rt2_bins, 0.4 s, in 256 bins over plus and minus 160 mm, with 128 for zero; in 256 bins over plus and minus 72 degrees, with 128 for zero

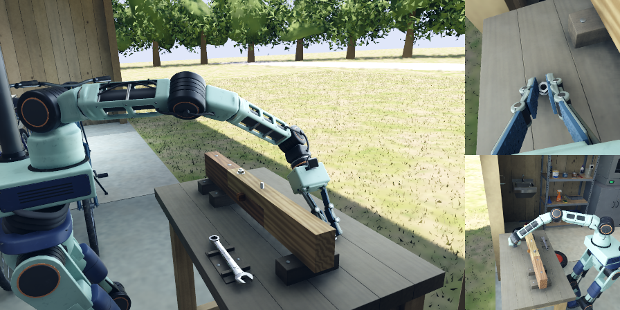R 634 -394 25, -5 -68 -73, -100 7 0, 16. Base. Camera 25 -1009 492, 44 85 -29, 88 -48 -4

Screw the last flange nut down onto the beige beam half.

0 127 129 138 128 128 128 254 128 128 128
